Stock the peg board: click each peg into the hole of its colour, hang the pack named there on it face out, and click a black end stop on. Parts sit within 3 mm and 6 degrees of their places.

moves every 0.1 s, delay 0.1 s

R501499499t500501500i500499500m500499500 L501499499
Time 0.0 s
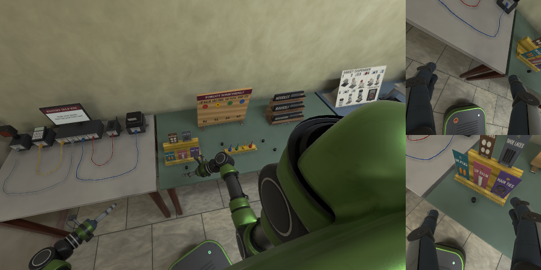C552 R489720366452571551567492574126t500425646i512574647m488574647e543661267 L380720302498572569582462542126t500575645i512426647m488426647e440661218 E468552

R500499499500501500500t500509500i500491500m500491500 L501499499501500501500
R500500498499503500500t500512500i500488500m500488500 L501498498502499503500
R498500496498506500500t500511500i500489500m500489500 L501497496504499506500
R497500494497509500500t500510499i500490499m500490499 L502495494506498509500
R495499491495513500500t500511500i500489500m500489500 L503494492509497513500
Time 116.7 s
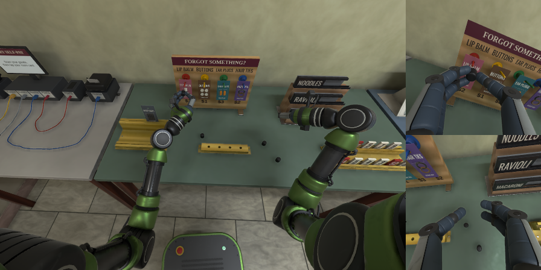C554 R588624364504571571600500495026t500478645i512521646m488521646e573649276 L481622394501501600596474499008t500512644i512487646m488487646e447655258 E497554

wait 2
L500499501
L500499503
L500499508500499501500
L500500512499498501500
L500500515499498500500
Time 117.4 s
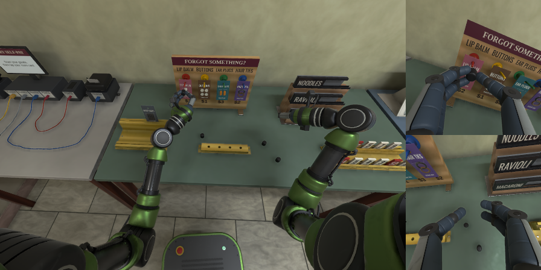C554 R588624364504571571600500495026t500478645i512521646m488521646e573649276 L481622395501501600597474499008t500512644i512487646m488487646e448655260 E497554

L500499516499498500500
L500499515
L500499513
L500499511
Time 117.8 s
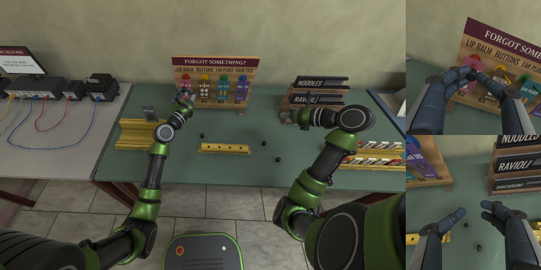C554 R588624364504571570600500495026t500478645i512521646m488521646e573649276 L481622401499503600597475502008t500512644i512487646m488487646e449654265 E497554

L500499508
L499499506
L499499503
L499499501
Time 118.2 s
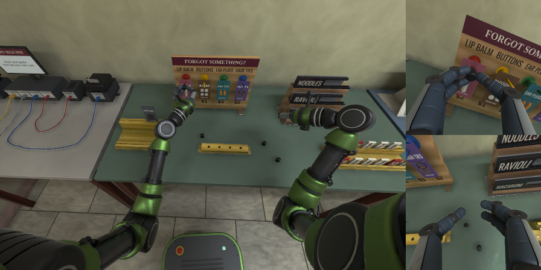C554 R588624364504571571600500495026t500478645i512521646m488521646e573649276 L482622404499503600597475502008t500512644i512487646m488487646e449653268 E497554

hold
hold
L499499501
L500499504
L500499506
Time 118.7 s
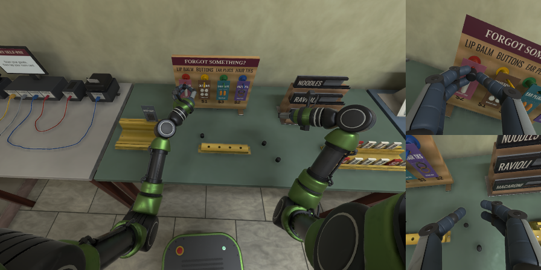C554 R588624364504571571600500495026t500478645i512521646m488521646e573649276 L482622405499503600597475502008t500512644i512487646m488487646e449652268 E497554

L500499508i500518492m500520491
L499499508t500477488i500520490m500522489
L499499509t500475487i500523489m500525488
L499499509t500474485i500523488m500525487
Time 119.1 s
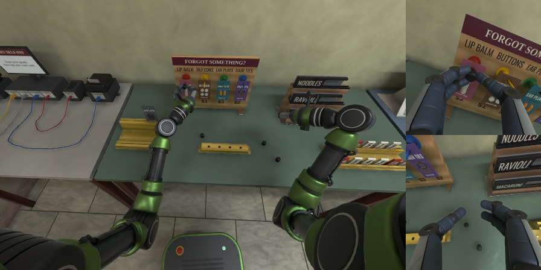C554 R588623365504571571600500495026t500478645i512521646m488521646e574649277 L482622406499503600597475502008t500512644i512487645m488487646e450652270 E497554

Lt500472483i500522490m500524489
hold
hold
L499499505
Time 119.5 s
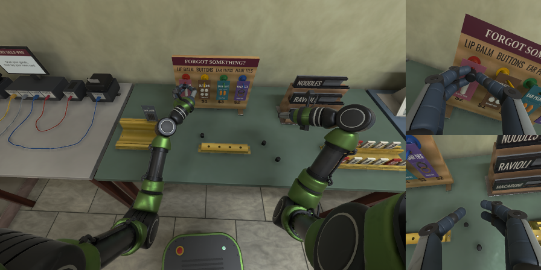C555 R585621365503571571600500496026t500478645i512521646m488521646e572647277 L478619405497503600597475504007t500511643i512487645m488487646e449649268 E497554

L499499502
L499499500
L499499498t500479489i500517493m500519492
L499499498t500493497i500506498m500507498
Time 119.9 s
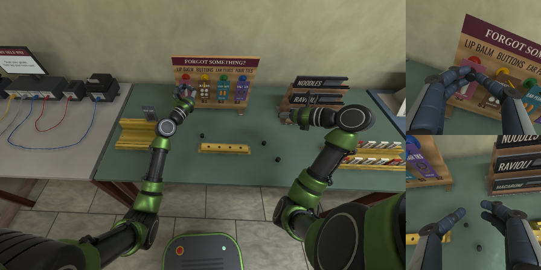C554 R588624365504571571600500495026t500478645i512521646m488521646e573649277 L482622406498503600597475502007t500511643i512487646m488487646e450652270 E497554

L499499497t500501500i500499500m500499500
Lt500502500i500498500m500498500
Lt500502500i500497500m500497500
Lt500503500i500496500m500497500
Lt500507500i500494500m500494499
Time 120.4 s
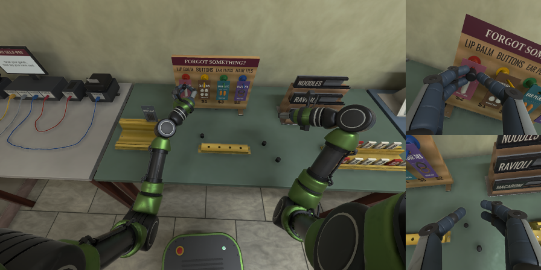C554 R588624364504571570600500495026t500478645i512521646m488521646e573649276 L482622405499503600597475502013t500514644i512484646m488484647e450652269 E497554

L499499496t500507501i500493500m500494500
L499499493499500500500i500497500m500497500
L499500488497500500500t500503501
L500501483494500500500i500501501
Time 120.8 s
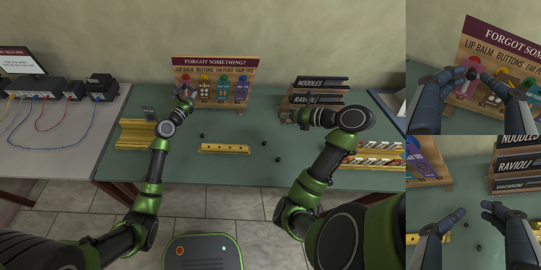C554 R588624364504571571600500495026t500478645i512521646m488521646e573649276 L482622404499503600597475502026t500521645i512478646m488478646e449653268 E497554

L502503478489501500500
L504505476485501500500
L506508477482501500500
L508510479480500500500
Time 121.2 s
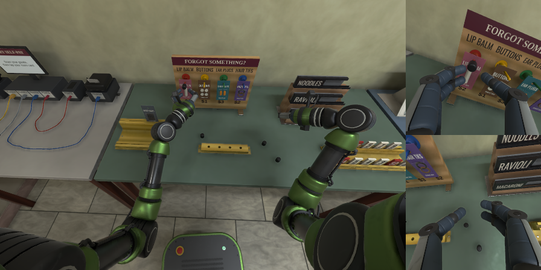C554 R588624364504571571600500495026t500478645i512521646m488521646e573649276 L482623398500514599597475504027t500522645i512479647m488478646e449654264 E497554

L509512481478500500500
L509514482477500500500
L510515483477501500500
L511516484478501500500
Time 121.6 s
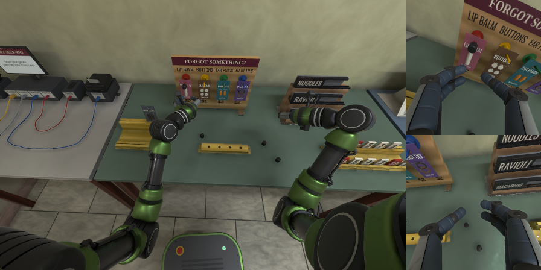C554 R588624364504571570600500495026t500478645i512521646m488521646e573649276 L486628391500538593597477510026t500522645i512479647m488478646e450653265 E497554

L511516486478501500500
L511517487478500500500
L511518488478500500500
L512518489478501500500
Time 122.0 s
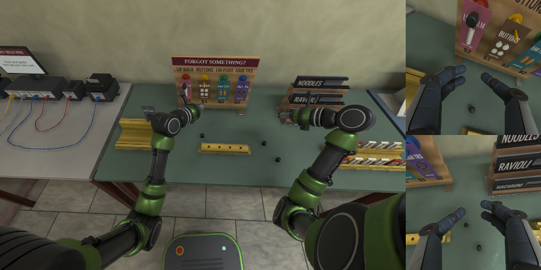C554 R588624364504571571600500495026t500478645i512521646m488521646e573649276 L489635386500561579597481514026t500522645i512479647m488478646e452652270 E497554

L511518490478501500500
L511519490478501500500
L511519491478501500500
L511520491478501500500
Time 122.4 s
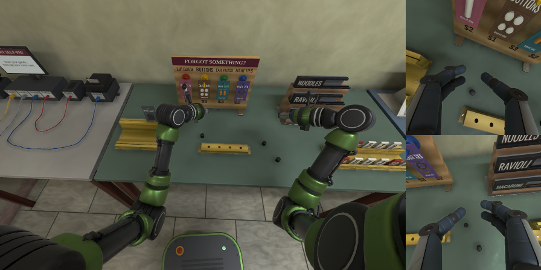C554 R588624364504571571600500495026t500478645i512521646m488521646e573649276 L493642382500579561597486518026t500522645i512479647m488478646e455649277 E497554

L511521492478501500500
L510521492478501500500
L509521493478501500500
L508522494478501501500
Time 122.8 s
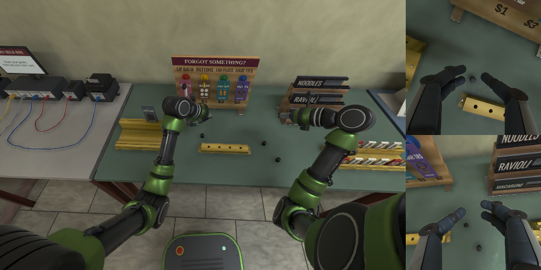C554 R588624364504571571600500495026t500478645i512521646m488521646e573649276 L497650379500592538598491520026t500522645i512479647m488478646e458645284 E497554

L507523495479501500500
L506522496480501500500
L504520497483500500500
L503517497486500500500
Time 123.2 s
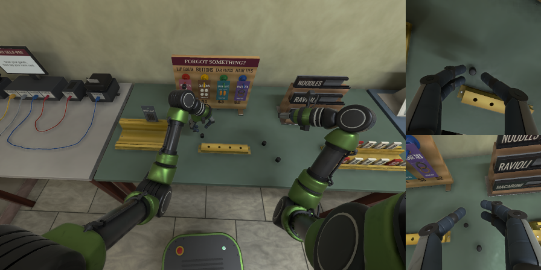C554 R588624364504571570600500495026t500478645i512521646m488521646e573649276 L500658377500599513598497520026t500522645i512479647m488478646e460641291 E497554

L501512498491500500500
L500507498
L499503499
hold
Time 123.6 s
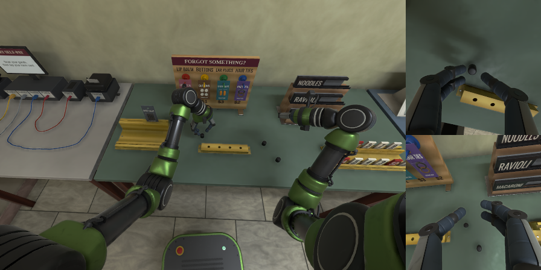C554 R587624364504571570600500495026t500478645i512521646m488521646e573649276 L501663376499600500598501520026t500522645i512479647m488478646e461638295 E497554

hold
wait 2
L500503498
L500507498500500499500
L500512498
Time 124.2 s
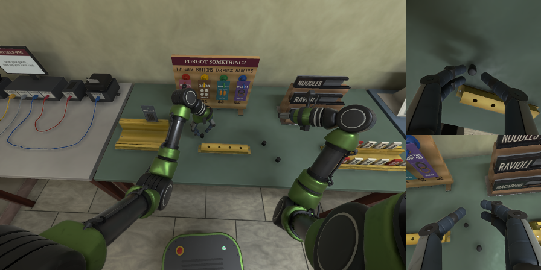C554 R587624364504571570600500495026t500478645i512521646m488521646e573649276 L501663376499600500598501520026t500522645i512479647m488478646e460638295 E497554

L499513499t500497500i500505499m500503500
L499512499t500496500m500504500
L499509499t500496500i500506500m500504500
L499505499t500496500i500504500m500504500
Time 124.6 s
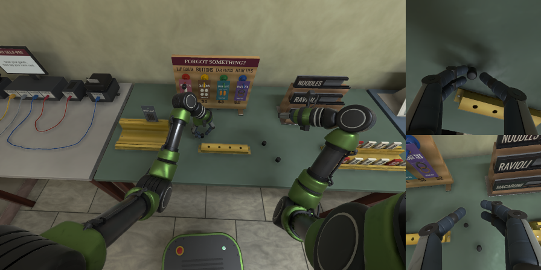C554 R587624364504571570600500495026t500478645i512521646m488521646e573649276 L501668375500600500598500520020t500519645i512483646m488481646e460639293 E497554

L499502499t500496500i500504500m500504500
Lt500496500i500505500m500504500
Lt500496500m500504500
Lt500501500i500499500m500501500
Lt500489495i500508496m500508497
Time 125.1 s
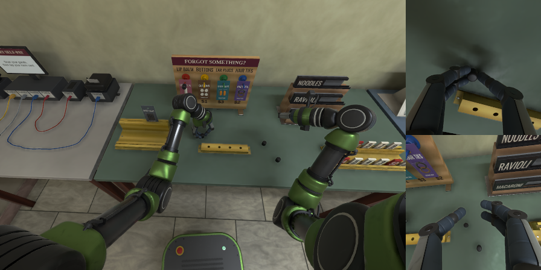C554 R588624364504571571600500495026t500478645i512521646m488521646e573649276 L501669375500600500598500520013t500516645i512487647m488485646e460640293 E497554

L499497499t500478489i500517492m500517493
L499494499501500500500t500470482i500524488m500524488
L499489499505500500500t500473484
R499499499 L500484499508500500500t500474485m500524488
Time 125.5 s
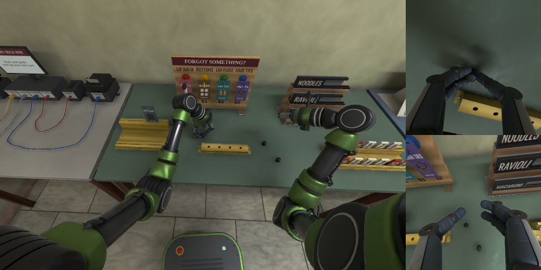C554 R587624364504571570600500495026t500478645i512521646m488521646e573649276 L501669375500600500598500520008t500512643i512488646m488486646e460640293 E497554

L500480499513500500500t500475486i500524488
L500477499517500499500
L500476499520500499500
L499475499521499499500
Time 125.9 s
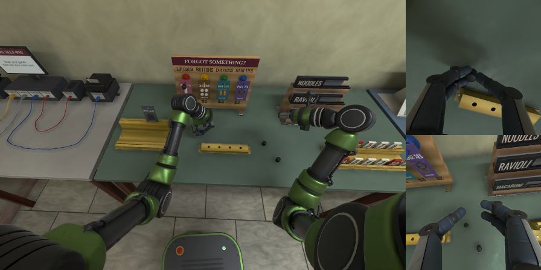C554 R588624364504571570600500495026t500478645i512521646m488521646e573649276 L501663376500599513598497520007t500511643i512488646m488486646e459642289 E497554

L499475500522499500500
L499475500522499500500
L500476501522500499500
L500476501522500499500
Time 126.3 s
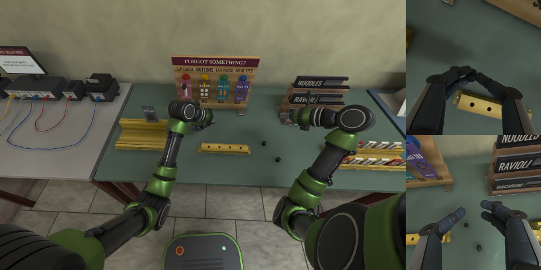C554 R587624364504571570600500495026t500478645i512521646m488521646e573649276 L502654377501592538598491519007t500511643i512488646m488486646e458647281 E497554

L500476501522500499500
L500476501522499500500t500476487m500525487
L500476502523499500500
L500477503523499499500
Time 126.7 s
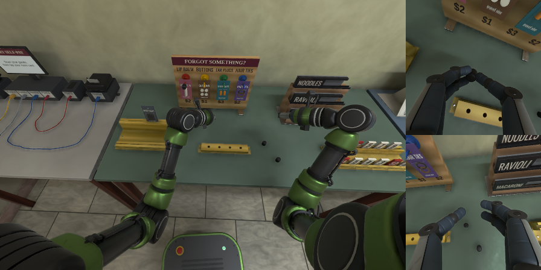C554 R587624364504571570600500495026t500478645i512521646m488521646e573649276 L502647378502581558598485517007t500511643i512488646m488486646e457650273 E497554

L500477504523500499500
L500477504522500499500
L500478505522500499500
L500479506522499499500
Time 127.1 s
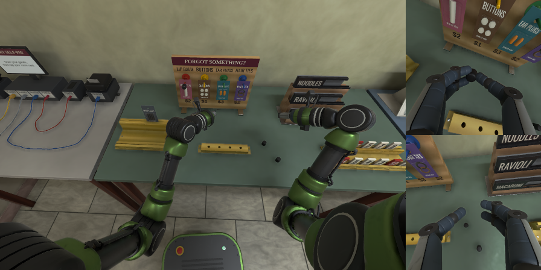C554 R587624364504571571600500495026t500478645i512521646m488521646e573649276 L502637380503560580597480512007t500512643i512488646m488486646e455653266 E497554

L500479508522499499500
L500480509522499500500
L500480510522500500500
L501482512522500500500
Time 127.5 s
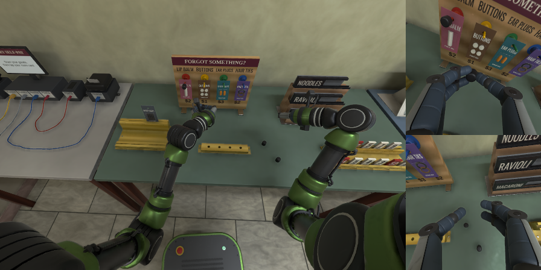C554 R587624364504571571600500495026t500478645i512521646m488521646e573649276 L503630383502538593597476507007t500512643i512488646m488486646e453654261 E497554

L501484513522500499500
L500487515520500499500
L500490514517499499500
L499493512513499499500
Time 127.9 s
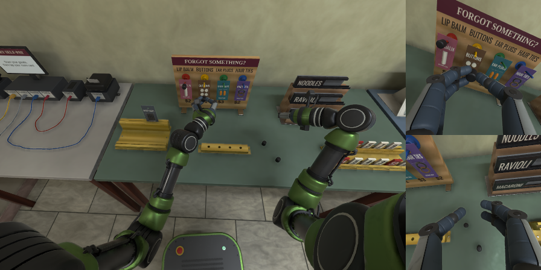C554 R588624364504571570600500495026t500478645i512521646m488521646e573649276 L503624388503513599597475501007t500512643i512488646m488486646e452654260 E497554

L499496508
L498498505504500500500
hold
L499499500
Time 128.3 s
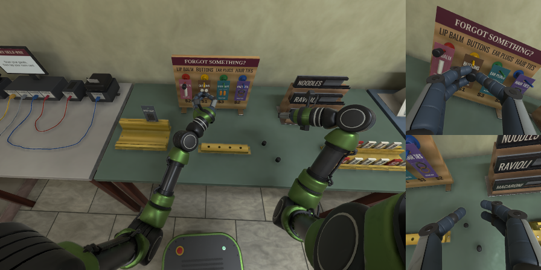C554 R587624364504571570600500495026t500478645i512521646m488521646e573649276 L503622392502502600597474499007t500512643i512488646m488486646e453654262 E497554

hold
hold
Lt500477488m500526486
hold
hold
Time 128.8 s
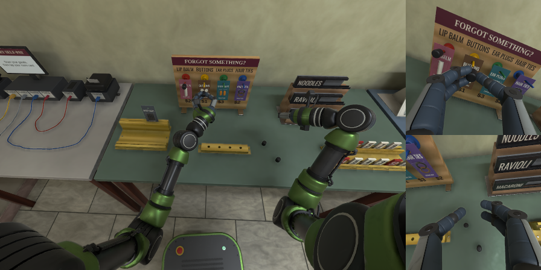C554 R587624364504571571600500495026t500478645i512521646m488521646e573649276 L503622392502501600597474498007t500512643i512488646m488486646e453654262 E497554

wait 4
L499499500
L499499503500499500500
L499499508500498500500
L500499513499497500500
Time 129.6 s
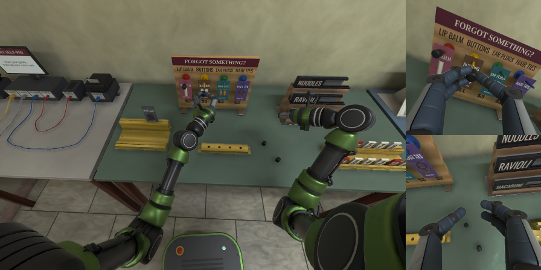C554 R587624364504571571600500495026t500478645i512521646m488521646e573649276 L503622393502501600597474499007t500512643i512489646m488487646e453654262 E497554

L501499516499496500500
L501499517
L500499516500497500500
L499499514
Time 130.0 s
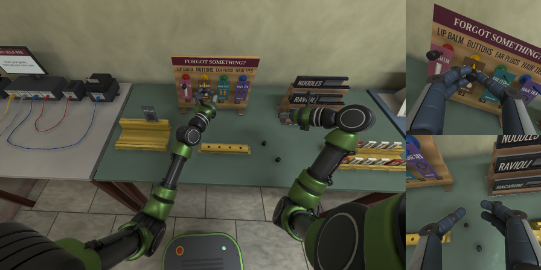C554 R588624364504571570600500495026t500478645i512521646m488521646e573649276 L504622399498502600597474503007t500512643i512489646m488487646e455653267 E497554

L499498511
L499499508
L500499505
L499499504
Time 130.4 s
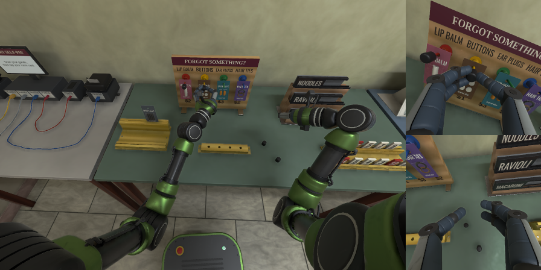C554 R587624364504571571600500495026t500478645i512521646m488521646e573649276 L504622403496502600597474504007t500512643i512489646m488487646e456651270 E497554

hold
L499499500
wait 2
L499499501
L499499504
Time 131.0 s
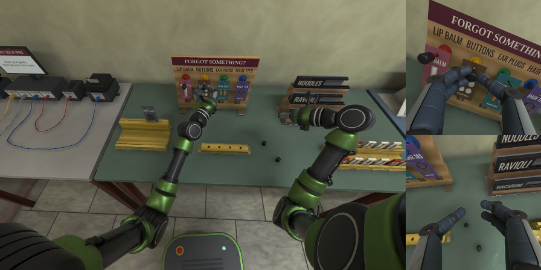C554 R587624364504571571600500495026t500478645i512521646m488521646e573649276 L504622404496502600597474504007t500512643i512489646m488487646e457651271 E497554

L499499506
L499499508
L499499508
L499499509
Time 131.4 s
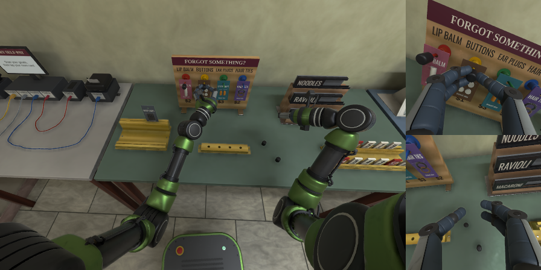C554 R587624364504571571600500495026t500478645i512521646m488521646e573649276 L504622405496502600597474504007t500512643i512489646m488487645e457651273 E497554

L499499509
Lt500474485i500522489m500522490
hold
hold
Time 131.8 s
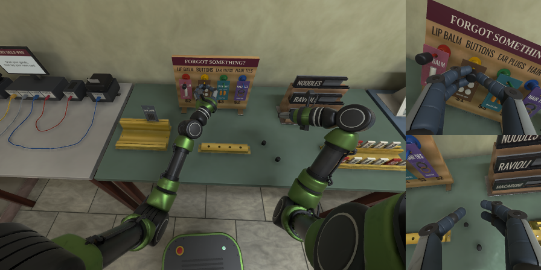C555 R585621365503571571600500496026t500478645i512521646m488521646e572647277 L501619404495502600596474506007t500512643i512489645m488487645e456648271 E497554

L498499505
L498499502
L498499500
L498499497t500480490i500518492m500518493
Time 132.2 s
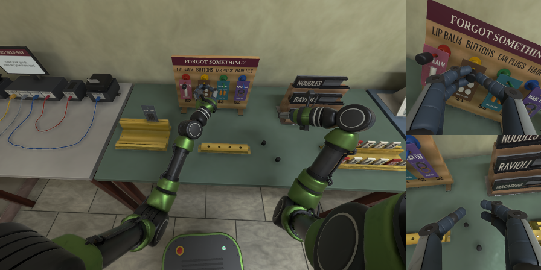C554 R587624365504571571600500495026t500478645i512521646m488521646e573649277 L504622406496502600597474504007t500511643i512488645m488486645e457650273 E497554

L498499497t500493497i500506498m500506498
R499499498 L499499497t500501500i500499500m500499500
R499501497499502501500 Lt500502500i500498500m500498500
R499503495498504502500 Lt500502500i500497500m500497500
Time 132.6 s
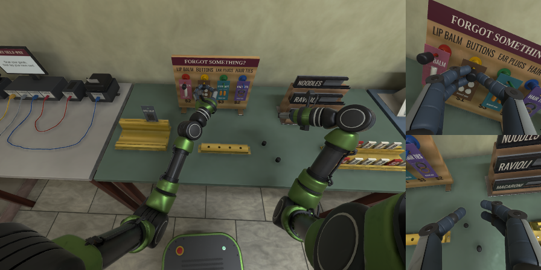C554 R587624364504571570600500495026t500478645i512521646m488521646e573649276 L504622404496502600597474504011t500514643i512487646m488484646e457651271 E497554

R498508493495507503500 Lt500503500i500496500m500497500
R498512490493510504500 L499499498m500497500
R497516487490513506500 L498499495
R497518485489516507500 L498499492499500500500t500502501i500496500
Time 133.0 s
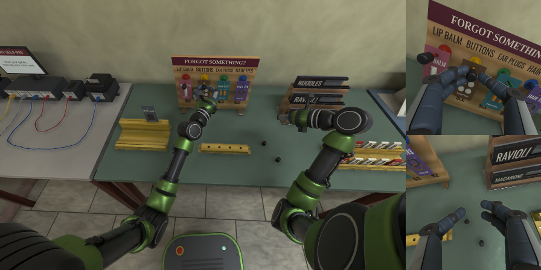C554 R587627362507575565599503486026t500478645i512521646m488521646e572650274 L504622404496502600597474504017t500517643i512483646m488481646e457651271 E497554

R497520484488517508500 L495499485498501500500t500504501m500498500
R498521483488518507500 L490499478495501501500t500504501
R498520483488517507500 L480498470492502503500t500504501i500498500
R498520483488517507500 L472499465488503504500
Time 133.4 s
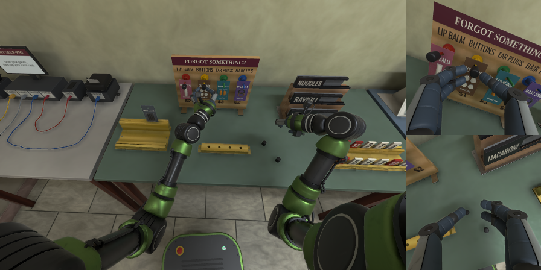C554 R587635356512585552593509465026t500478645i512521646m488521646e569652270 L502622399497506600597475504023t500520644i512480646m488479646e455652268 E497554

R498519484488517507500 L462499465486504505500t500502501
R498520484488517507500 L454499469484504505500
R498521484488518508500 L448499474483504505500
R498522484488518508500 L445500478482504505500
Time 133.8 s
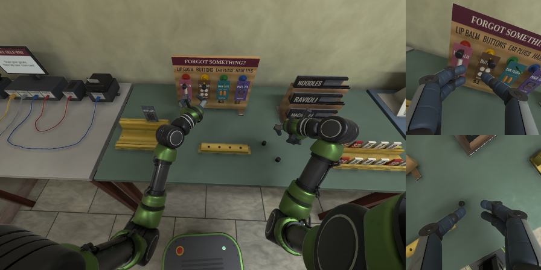C554 R586642351513592537583510446026t500478645i512521646m488521646e566653267 L489622388501522597598482503026t500522645i512479646m488479646e450654261 E497554

R498522484488518508500 L443500480482504506500
R499522485488517507500 L441500482482504506500
R499522486488517507500 L439500484482504506500
R499523488488517507500 L439500485481504506500
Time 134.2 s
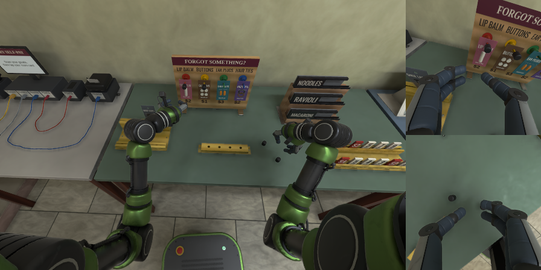C554 R586650345510597521569508428026t500478645i512521646m488521646e564654264 L469623381504542591599489501027t500523645i512479646m488479646e446654262 E497554

R499523490489517507500 L439500485481504506500
R499524491489516507500 L442500484482504506500
R500521492491514506500 L448500485484504505500
R500518494492511505500 L456500487486504505500
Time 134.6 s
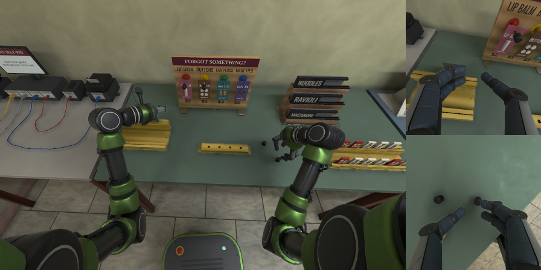C554 R584660342503600506554503416026t500478645i512521646m488521646e562656261 L447625373503561579600496499027t500523645i512479646m488479646e439653268 E497554

R500513497495507503500 L468499490489503504500
R500508498 L479499493
R500504499 L489500496496500501500
hold
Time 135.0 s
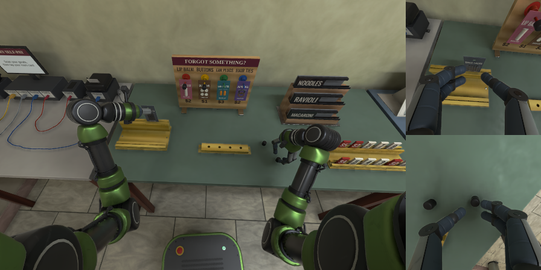C554 R584664340500600500547500412026t500478645i512521646m488521646e562656260 L436625370503570572600500496027t500523645i512479646m488479646e434650275 E497554

hold
L500499499
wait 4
L501500499
hold
hold
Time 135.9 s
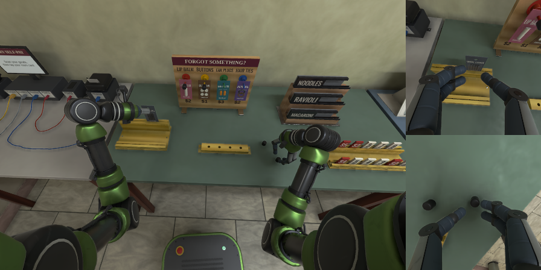C554 R584665340500600500547500412026t500478645i512521646m488521646e562656260 L435625370503571571600500497027t500523645i512479646m488479646e433650276 E497554

hold
R503503500 L500499499
R505506501
R505511501
R503513501t500504500i500496500m500497500
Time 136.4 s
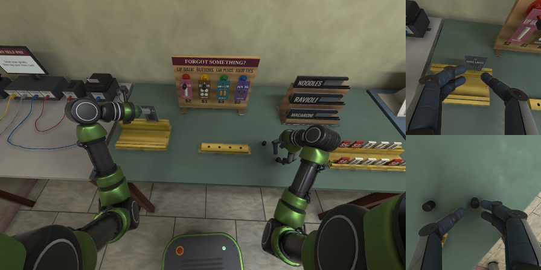C554 R585666341500600500547500412026t500478645i512521646m488521646e562656260 L436625370503571571600500497027t500523645i512479646m488479646e433650276 E497554

R501513500t500505500i500495500m500496500
R500510499
Rt500505500i500495500m500496500
Rt500505500i500495500m500496500
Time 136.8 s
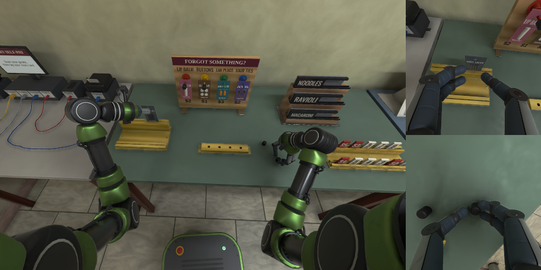C554 R585670341500600500547500412019t500482645i512517646m488518646e561657258 L436625370503571571600500497027t500523645i512479646m488479646e433650276 E497554

Rt500505500i500495500
Rt500499500i500495500m500496500
Rt500506497i500495498m500496499
Rt500518491i500487494m500487495
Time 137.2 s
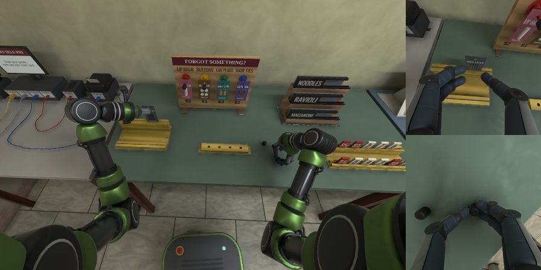C554 R585671341500600500547500412013t500485646i512514647m488515646e561657258 L436625370503571571600500497027t500523645i512479646m488479646e433650276 E497554

R499498500t500529483i500480489m500480490
R499495501501500500500t500529483i500478489m500478489
R496490505504499499500i500477488m500477488
R493486510507497497500t500526485
